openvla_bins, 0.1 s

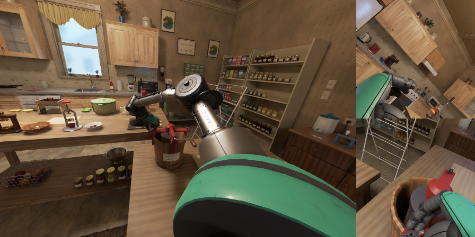R -169 59 737, -24 74 63, 89 -9 45, 15, tips 18 30 125, 23 58 125, 6 60 125, -10 43 56, -22 42 51. L -566 120 -26, -44 -43 79, 83 13 54, 96, tips 15 12 123, 21 -106 124, 4 -106 125, -13 -107 122, -28 -104 102. Base. Head -60 18. Camera 1387, 7 -93 -35

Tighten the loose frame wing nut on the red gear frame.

127 124 126 125 95 109 46 128 127 128 128 128 128 128 129 128 128 128 128 128 128 128 128 128 128 128 128 128 255 128 128 128 128 128 128 128 128 128 128 128 128 128 128 128 128 128 128 128 128
